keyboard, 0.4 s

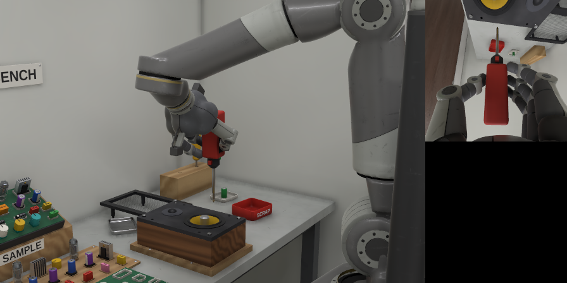R 2 287 1228, 36 63 69, -88 -2 48, 35, tips 0 -29 174, 30 29 178, 0 30 177, -30 29 178. Base. Camera 1341, 0 23 97, 100 -1 0

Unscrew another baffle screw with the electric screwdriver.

> d51 f5 s36 x15
